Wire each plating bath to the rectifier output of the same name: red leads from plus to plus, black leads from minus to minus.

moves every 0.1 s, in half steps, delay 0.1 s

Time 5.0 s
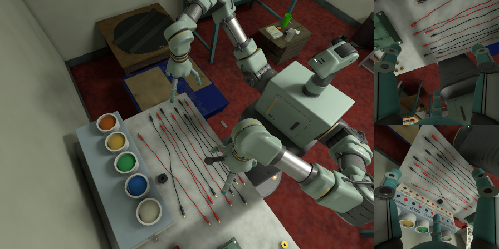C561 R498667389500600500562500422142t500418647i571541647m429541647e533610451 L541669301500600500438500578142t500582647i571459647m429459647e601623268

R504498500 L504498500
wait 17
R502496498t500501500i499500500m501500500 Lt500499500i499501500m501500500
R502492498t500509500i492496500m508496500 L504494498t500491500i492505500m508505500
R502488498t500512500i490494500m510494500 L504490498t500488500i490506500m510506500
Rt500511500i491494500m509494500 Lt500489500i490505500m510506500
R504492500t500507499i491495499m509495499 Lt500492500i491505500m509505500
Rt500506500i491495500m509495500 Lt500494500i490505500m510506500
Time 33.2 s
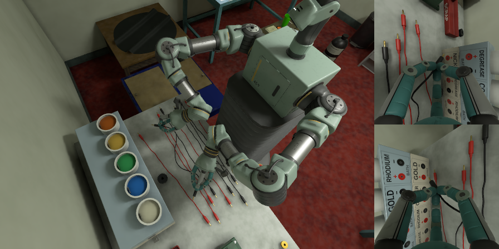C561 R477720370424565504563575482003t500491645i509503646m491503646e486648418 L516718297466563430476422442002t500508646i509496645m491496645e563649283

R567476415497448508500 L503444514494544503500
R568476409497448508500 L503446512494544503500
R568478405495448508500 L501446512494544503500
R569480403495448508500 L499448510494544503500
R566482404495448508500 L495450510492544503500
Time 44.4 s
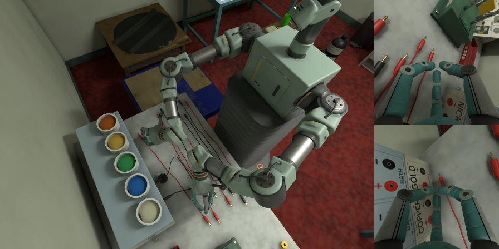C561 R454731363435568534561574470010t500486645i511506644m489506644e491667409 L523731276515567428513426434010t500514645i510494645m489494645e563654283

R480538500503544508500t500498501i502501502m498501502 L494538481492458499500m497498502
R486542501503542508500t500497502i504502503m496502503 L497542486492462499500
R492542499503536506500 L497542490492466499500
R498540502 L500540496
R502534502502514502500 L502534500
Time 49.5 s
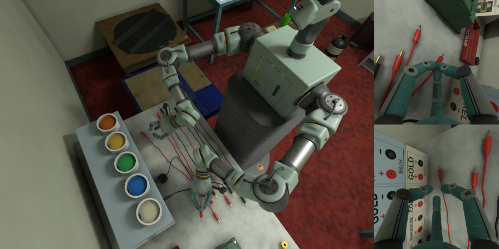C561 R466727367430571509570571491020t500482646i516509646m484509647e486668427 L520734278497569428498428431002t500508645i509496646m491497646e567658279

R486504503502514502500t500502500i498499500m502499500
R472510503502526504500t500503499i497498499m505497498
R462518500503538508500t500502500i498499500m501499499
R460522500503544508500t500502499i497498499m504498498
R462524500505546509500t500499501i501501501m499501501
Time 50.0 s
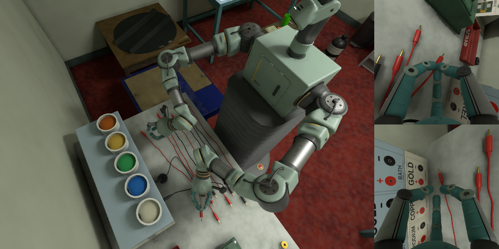C561 R462729367430569518567572483014t500485646i514508646m487507646e487668423 L520734278497569428498428431002t500508645i509496646m491497646e567658279

R466524500505546509500t500499501i501500501
R470528499505546509500m498501501
R474530499505546509500
R478532500503546508500
R484534500503544508500
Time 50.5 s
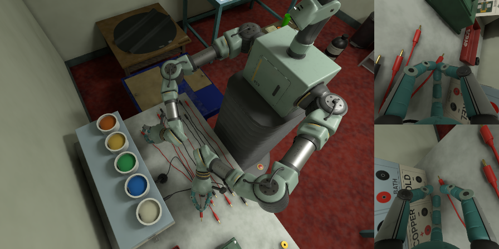C561 R455734368435564541555576467016t500484647i514508647m486508646e491671411 L520734278497570428498428431002t500508645i509496646m491497646e567658279

R490536501503540508500
R494536499503534508500
R498536502501524506500
R500532502502514504500
R502524502
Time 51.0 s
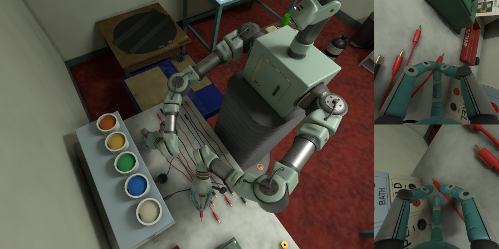C561 R453741368444560557543580457016t500484647i514508647m486508646e499678399 L520734278497570428498428430002t500508645i509496646m491497646e567658279

R502516502
hold
Ri499502500
R504504504m499503501
Ri499504501
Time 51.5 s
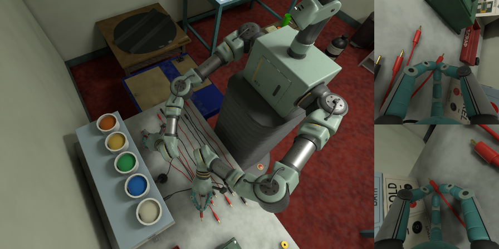C561 R453744367444560558541580457015t500484647i515505646m487505646e501680397 L520734278497570428498428430002t500508645i509496646m491497646e567658279

Rt500505500i495502501m502501502
Rt500506499i495501500m503501501
Rt500506500i494500500m504500501
Rt500503499i496501499m504501499
Rt500504498i493499497m506500497
hold
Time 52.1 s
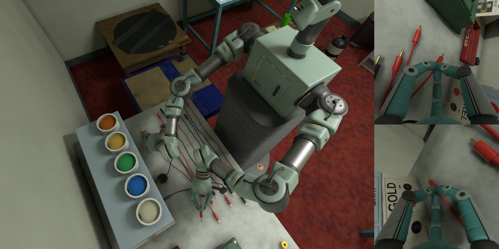C561 R453744367444560558541580457004t500490647i510503646m490503646e501681396 L520734278497570428498428430002t500508645i509496646m491497646e567658279

Rt500504498m505499498
R502496504
R502492504
R502488504
R504482504
R512470503504500504500
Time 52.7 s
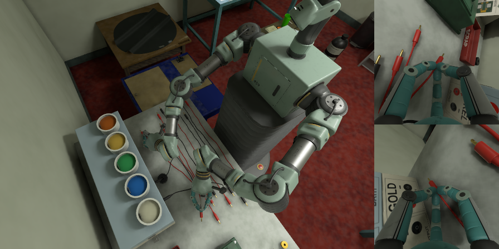C561 R453744367445560558542580457002t500491645i509503645m491503646e501680397 L520734278497570428498428430002t500508645i509496646m491497646e567658279

R524458501509500509500
R544442499516500516500e505470474
R559432498522500522500e509448457
R552442500520500520500
hold
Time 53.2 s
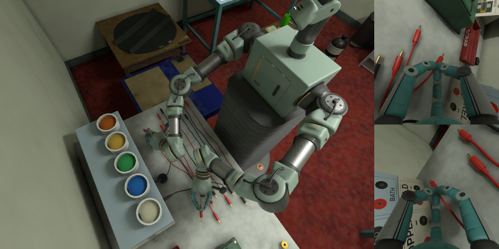C561 R459735367440551562535586463002t500492645i509503645m491503646e500676395 L520734278497570428498428431002t500508645i509496646m491497646e567658279

R518480504
hold
hold
hold
R519490512500496500500 L502484502498506500500
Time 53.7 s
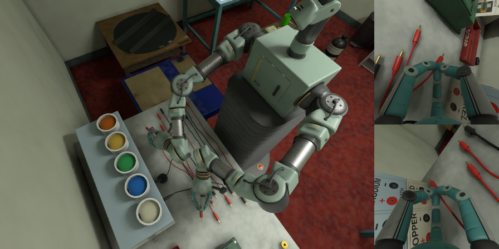C561 R461732367438546564531589467002t500492645i509503645m491503646e501671391 L520734278497570428498428430002t500508645i509496646m491497646e567658279

R534484518500490500500 L504472502498512502500
R550478521500478498500 L504462502496524502500
R558476518500466498500 L506456505494534503500
R566472503500458496500e485446508 L507450507494544503500
R572470485500454496500e494446497 L511446507491550505500
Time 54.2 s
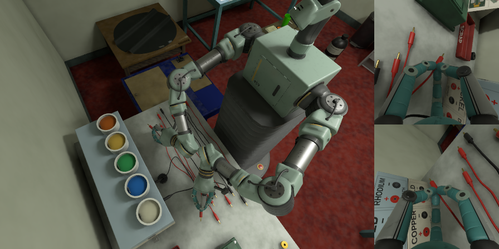C561 R468729369431546557535589471002t500492645i509503645m491503646e498665394 L520729278488568428490427433002t500508645i509496646m491497646e570656277

R578466462500452496500 L516440504491552505500
R585462443500450496500 L520434500491552505500
R589460423500448496500 L523430496491552505500
R592458411500448496500 L523428496491552505500
R593458401500450498500 L520426504491552505500
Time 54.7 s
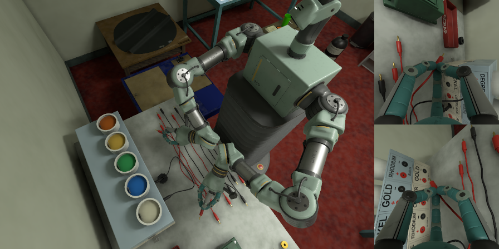C561 R482723360418548532545588484002t500492645i509503645m491503646e499655390 L522718278463564433472423443002t500508645i509496646m491496646e581651269

R592458395500450498500 L513426513491552505500
R588460389498450498500 L503428530491554505500
R584462388498448496500 L491432543491554505500
R578468390498448496500 L482440554491554505500
R570472393500448496500 L478446556491552505500
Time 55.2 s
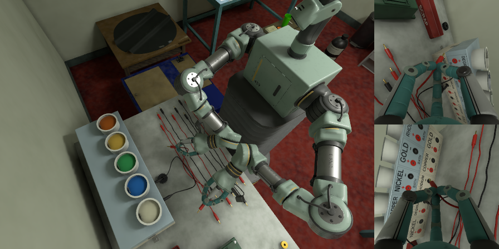C561 R498716339413549505549587500002t500492645i509503645m491503646e507650380 L522705281440559446457419459002t500508645i509496646m491496646e596646261

R559478400500448496500 L477456550492544503500
R548484409498448498500 L478466538494536503500
R532494423498448498500 L477480524
R515506437498448498500 L475496511
R485528450498450498500e465584561 L466518496
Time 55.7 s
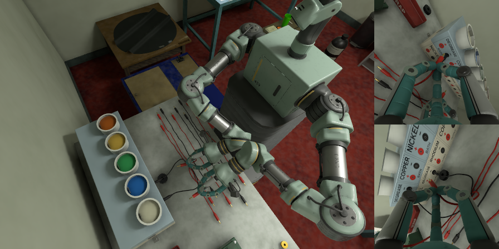C561 R508714320418552476549586516002t500492645i509503645m491503646e509659379 L518699289427556460451417474002t500508645i509496646m491496646e601643260

R460550456498452498500e463568564 L455540485500502500500
R436574457498464500500 L448554476
R422586456 L445562472
R424586458 L451556473
R432578463 L456550477
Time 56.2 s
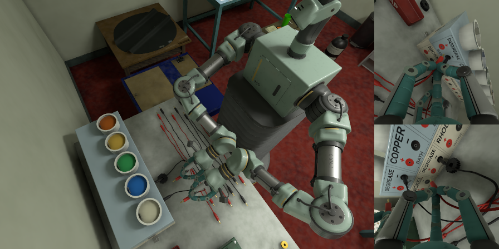C561 R500725310426552457545585527002t500492645i509503645m491503646e504671388 L509707286427556461450417475002t500508645i509496646m491496646e597647261

R445562472 L466538482
R456548479500498500500m505499498 L473530487
R471530489
L492508499
hold
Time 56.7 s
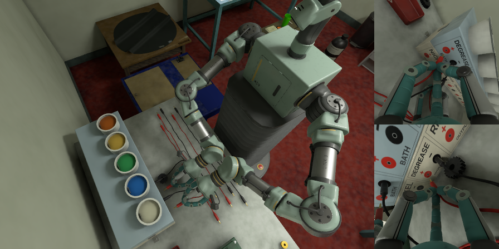C561 R491736305427552456544585528002t500492645i509503645m491503646e505675388 L503714282426556461450417475002t500508645i509496646m491496646e594652262

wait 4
L500498504
hold
L499496506
hold
L502496504
hold
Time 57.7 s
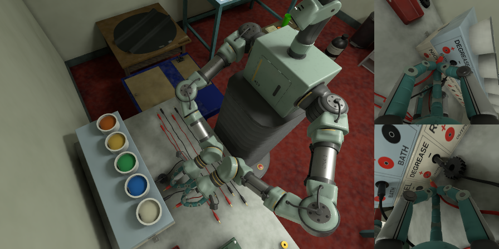C561 R490737304427552456544585528002t500492645i509503645m491503646e506676388 L502714282426556462450417475002t500508645i509496646m491496646e594652262

hold
R490498497496506502500 L492496497
R481498492493510505500 L483496492498498502500
R477498490493510505500 L477496490
R481498490 L479496490
R485496494 L485498494
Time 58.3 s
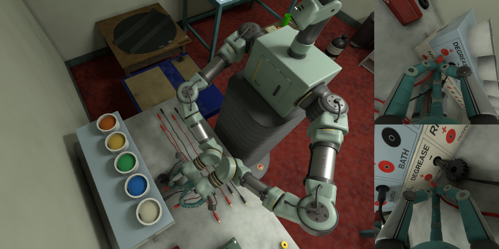C561 R488737303424550458544587524002t500492645i509503645m491503646e507677387 L500714281426555461451417475002t500508645i509496646m491496646e593652263

R490496495 L488496497
L494496499
hold
hold
hold
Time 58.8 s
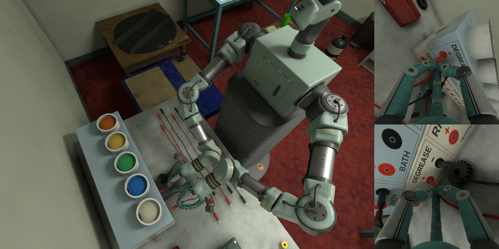C561 R486737302424549458543587523002t500492645i509503645m491504646e508677386 L498714280426555461451416475002t500508645i509496646m491496646e592652263

hold
R492498499i494498498m506498498 L494498499t500498499i494502497m506502497
R486498497t500503499i493498497m506498497 L488498495t500497499i493502497m507502497
R481498494 L483498494
R481496494 L481498492i493503496m507503497
R479498494 L479498492
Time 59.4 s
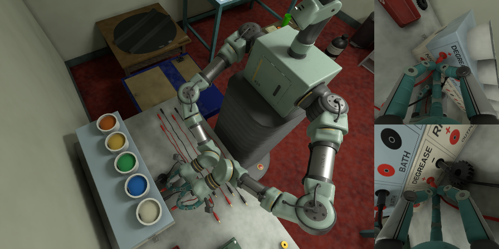C561 R485737301424549458544587523001t500493645i509504646m491504646e508677385 L498714279426555460451417475001t500507645i509496646m492496646e591652264

R479498494 L477496490
R475496493 L477496488
R469496491 L473494485
R465496490 L468496482
R463498490 L466496480
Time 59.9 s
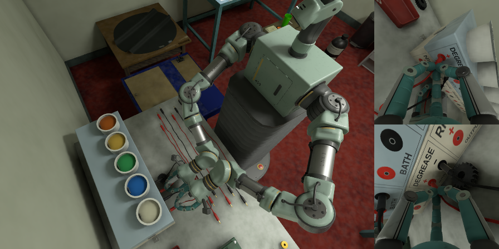C561 R483736300424550458544587524001t500494645i509505646m491505646e508676385 L496714278427556461451417475002t500506645i509494646m492495646e590652264

R469498493 L466496480
R467498492 L468496479
R469500493 L470500483
R473500493 L475502487
R484500498 L486502495
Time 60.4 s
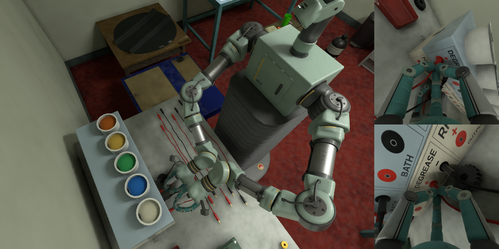C561 R482736299425550458544586524002t500495644i509506645m491506645e508676384 L494713277427556461450417475002t500506645i509493645m491493646e589651265

R496500502i495496498m505496498 L498502500e502498498
R502502504i498499500m502499500 L504502504t500502500i496504498m503504498
R505500507498502502500t500499500i500501500m499501500e500500500 L508500505t500508501i502500500m497500500
R505500509t500498500i502502500m498502500 L507498507t500511502i506497501m493496501
R507498509t500496500i503503500m497503500 L507498507t500509502i507496502
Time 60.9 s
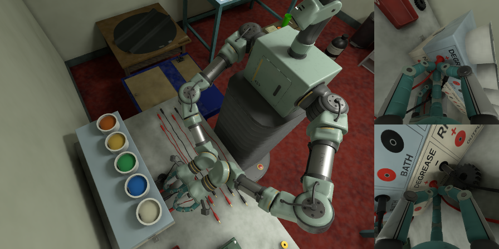C561 R482736300424550458544587523003t500494645i510506645m491506645e508676385 L494714278427555461451417475006t500511645i510495645m490495645e589651264

Rt500495500i504503500m496503500 L509496507t500505501i506496502m494496501
R509494509t500492501i505503501m494504501 L511492507i503498501m498498500
Rt500493501i503501501m495502501 Li500499500
Rt500495501m498500501
Rt500497501 L504496504
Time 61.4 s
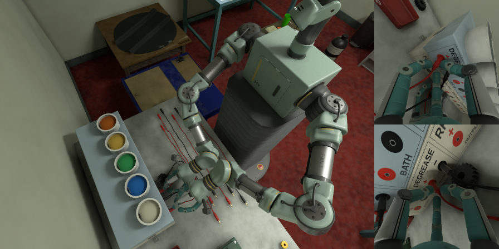C561 R483736300424549458544587523018t500484646i515509646m485509646e508676385 L496713278426555461451416475020t500518647i516490647m485491646e590651264

Li500501500
hold
hold
R525478515 L517486512
R547458527 L534474522
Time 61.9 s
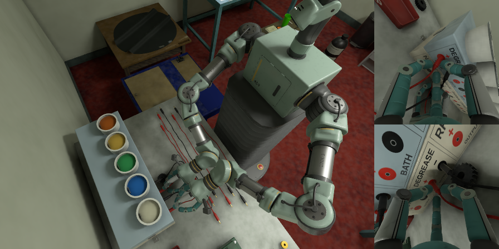C561 R483736301424549458544587523019t500483646i515509646m485509646e508676385 L496714278426555460451416475020t500518647i516491647m485491646e590651264

R574436544 L555458532
R591422556 L570450542
R597416571e480488522 L580450545
R590418582500502500500e479494526 L586458543500498500500
R564436597500512496500e481506530 L583478535502486498500
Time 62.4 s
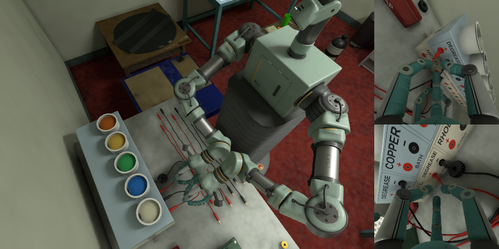C561 R497725309424549458544587523019t500482646i515509646m485509646e505674388 L507707284426555460451416475020t500518647i516491647m485491646e595648262

R535458610501526492500 L578498524506472497500
R507480621501538490500e480512536 L571516518507460495500
R490492632501546486500e473464525 L567530513509452493500
R479500639501548486500e469404511 L567538509509448493500
R472504646501552486500e467366505 L566544505509446493500
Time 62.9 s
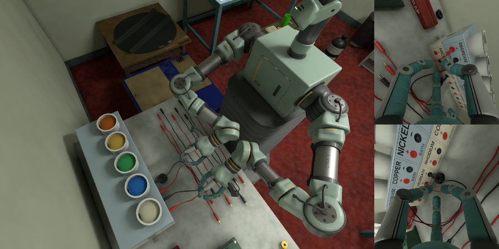C561 R502719330421554472552584515019t500482646i515509646m485509646e500675395 L521708288437559449455419462020t500518647i516491647m485491646e595649262

R466508651502554484500e470368513 L564548501509446495500
R460510653502556484500 L562550501509446495500
R458514646502556484500 L556550500509446493500
R459516636502556484500 L548548499509446493500
R461518619502556482500 L538544498509446493500
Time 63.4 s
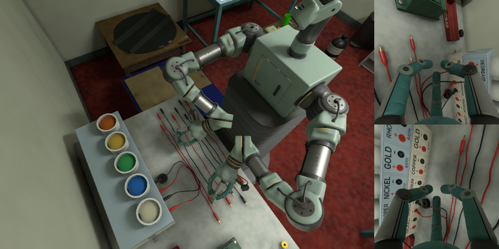C561 R495721357422562498562578496019t500482646i515509646m485509646e495654398 L533718287459564435468423444020t500518647i516491647m485491646e586654266

R466518597502554482500e474492556 L530540497509446493500
R468520571502552484500e481506544 L519534492509446495500
R473524547502548484500e486520535 L509530489509450495500
R481518528501536490500 L503520490506464497500
hold
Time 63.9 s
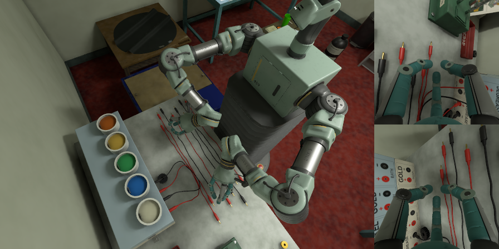C561 R489726373432570523565572476019t500482646i515509646m485509646e490651407 L538725285485569429486428432020t500518647i516491647m485491646e577654271

L502504498502490498500
hold
hold
hold
R481504508502514500500 L493502487498486500500t500498500i498501500m502501500
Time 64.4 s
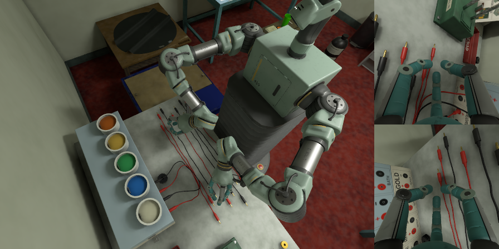C561 R488727374435571528565571472019t500482646i515509646m485509646e490652408 L538727285490570430490429430020t500518647i516491647m485491646e576654272

R462514514504530502500 L489506475496470500500t500496499i495502498m503502499
R448522519506544505500 L482512464494456499500t500499500i498501500m501501500
R446528520505550507500 L482514462492450499500
R452530517505552507500 L482518464492448499500
R458534516505552507500 L485518468490446499500
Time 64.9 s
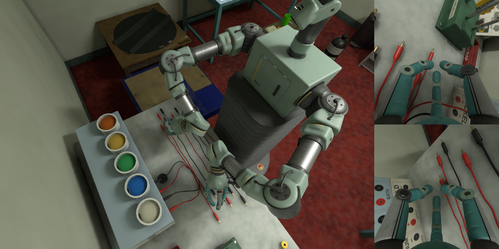C561 R481730377441568543556573461019t500482646i515509646m485509646e490653407 L536729279506568427504427432016t500516647i513492647m486492646e572653275

R466536513505552507500 L489520475492446499500
R473540511505550507500 L490522481492446499500
R479542508506548505500 L491524487492450499500
R485544506506542505500e523558468 L495526491492456499500
R492538503504530504500 L496526496496470500500
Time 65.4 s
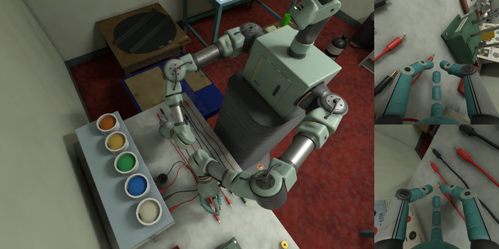C561 R475738379456564563538577448019t500482646i515509646m485509646e493659401 L535733275531564430525423441016t500516647i514492647m486492646e565655281

R498532502 L500526500
R498518500 L502524500
R494508497 L502522502
R490502495 L502524502
R489502493 L502526502
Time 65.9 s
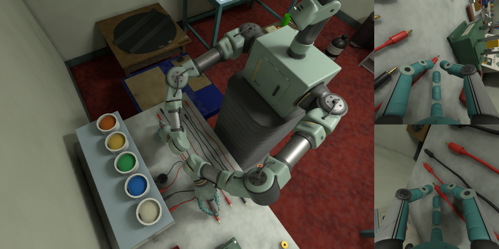C561 R474743379461563568532578446019t500482646i516507646m485509646e496665398 L535738274538563433531423445016t500516647i514492647m486492646e562659285

R500500482t500503499i495500499m504498499 L500526502
R511500473t500504499i494499498m505497498 L500524500
R517502474t500504499i494500498 L502520502
R514506481t500503499i496500499m503498499 L502514500
R509506493m503499499
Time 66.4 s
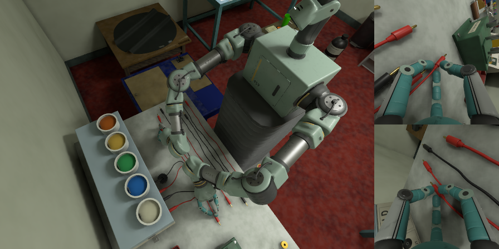C561 R474743376461563568532578446011t500486645i512505645m488506645e498667395 L534743274538563433531423445015t500516647i514493647m486492646e562664286

Rt500497501i502504502m498502502 Lm500499501
Rt500497502i503506503m497504502 Li500497500
Ri503508503m497505502
Ri504509504 Lm499497502
Rt500505500i502506502m499503501 Lt500495500i496500501m504500501
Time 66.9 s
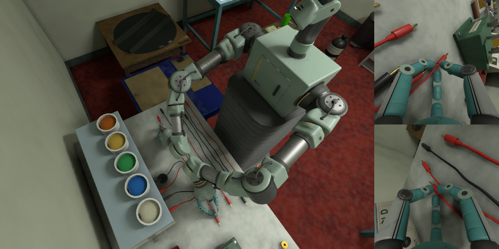C561 R475744375461562568531578446012t500484647i512503645m487505645e499668394 L534744274538563433531423445014t500516647i514494646m487494646e562665286

hold
Rt500503500i501505502 Lt500495500i495500500m504501500
Rt500503498i495502500m505500499 Lt500498499i497500499m504500499
Rt500503498i494501499m506499498 Lt500495498i494501497m507502497
Li494501497
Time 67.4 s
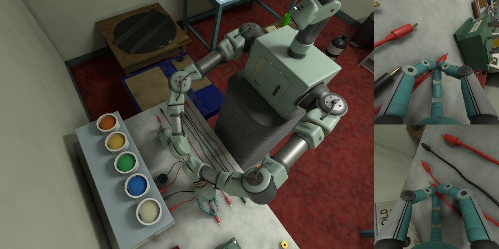C561 R475744375461563568531578446007t500490646i512502645m488504645e499668394 L534744274538563433531423445004t500510646i510496646m491496646e562665286

Li495501498
L502498502
L502496502
R502496502 L502494502
R502492502 L502490502t500501500i499499500m501499500
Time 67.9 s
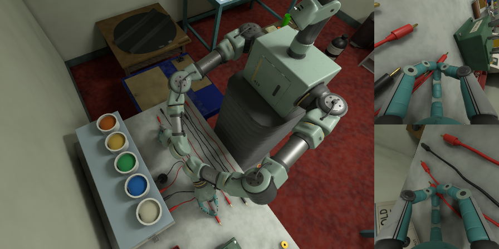C561 R475744375461563568532578446006t500490645i512501645m488504645e499668394 L534744274538563433531423445001t500508646i509497645m493497645e562665286

R502488502 L502484502t500498499i496501498m504501498
R504478502498500500500 L502476502t500497499
R504464500496500498500i496502499m504500499 L500464504
R504446498494500497500 L499448506504500502500
R505430494492500495500 L497430510508500505500e510452483
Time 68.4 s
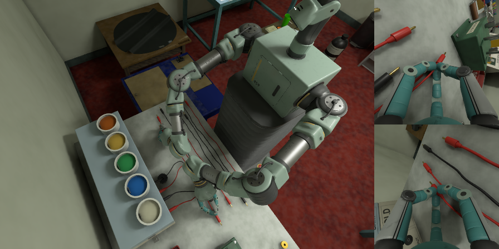C561 R475741375462563567532577445006t500491645i511503646m488505646e498666394 L534741274538563433531423445001t500508646i509496645m493496646e562663286

R507432495492500495500 L497432510t500502501i500499501m499499501
Ri495500498 L497450508506500505500
R504474498m505498498 L499472506i499499501m499499501
Li498499501m500499501
hold
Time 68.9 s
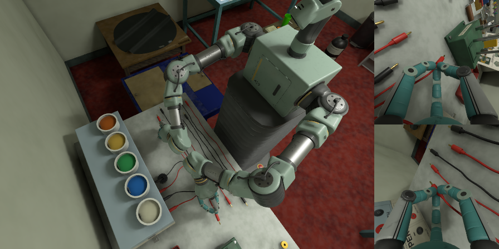C561 R476732374463567565534574442006t500492645i511503646m488505646e496656396 L534732275536567435533426442004t500509646i509495647m491495647e563655283

hold
Lm502500499
Li499501499
Lm502501499
R502496502 Li499501499m502501499
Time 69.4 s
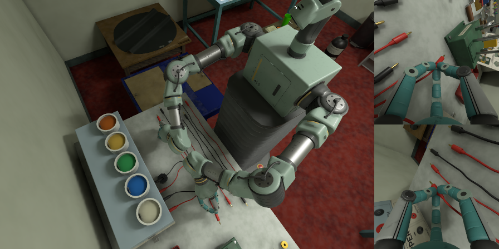C561 R476732373463567565534575443006t500492645i511503646m488505646e496656396 L534732275536567435533426442004t500509646i508494647m491494647e563654283

hold
Lm502501499
Li498501499
hold
Lm503501498
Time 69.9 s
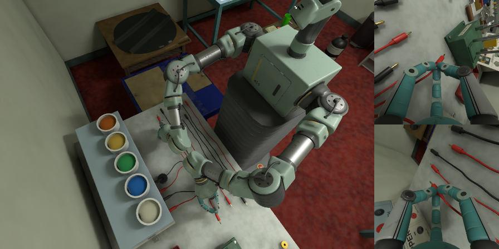C561 R476732373463567565534575443006t500492645i511503646m488505646e496656396 L534732275536567435533426442003t500509646i508495647m491495647e563654283

hold
Li498501498
hold
hold
hold
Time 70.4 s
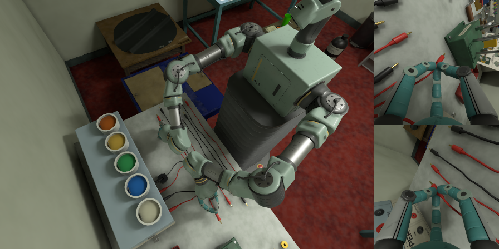C561 R476732373463567565534575443006t500492645i511503646m488505646e496656396 L534732275536567435533426442003t500509646i508495646m492496646e563654283

hold
hold
hold
Li498501499
Li498501500m502500500
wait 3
Li497500499
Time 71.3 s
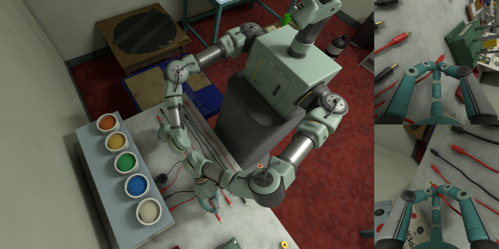C561 R476732373463567565534575443006t500492645i511503646m488505646e496656396 L534732275536567435533426442003t500509646i509495647m492496647e563654283

hold
hold
Lm502500499
hold
hold
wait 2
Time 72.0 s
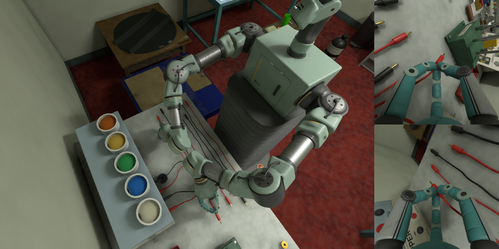C561 R476732373463567565534575443006t500492645i511503646m488505646e496656396 L534732275536567435533426442003t500509646i508495647m492495647e563654283

Lm503500498
Li498501498
hold
hold
hold
hold
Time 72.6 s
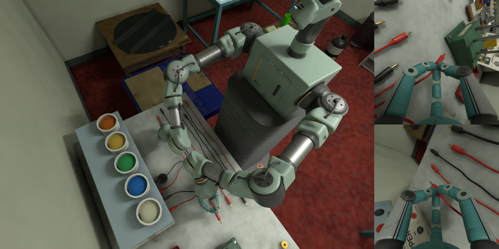C561 R476732373463567565534575443006t500492645i511503646m488505646e496656396 L534732275536567435533426442003t500509646i508495646m492495646e563654283

hold
hold
Li497501500m502500500
hold
hold
Lm503500499
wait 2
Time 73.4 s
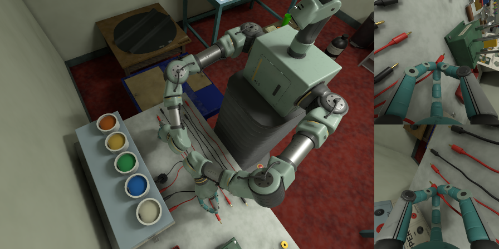C561 R476732373463567565534575443006t500492645i511503646m488505646e496656396 L534732275536567435533426442003t500509646i508495647m491495647e563654283

hold
R499520508504502504500 L506520497496498498500
R499542512507502507500 L509542493491498493500i498501498
R499556512 L509556491
R499554508 L507556495
R500542504 L502542498
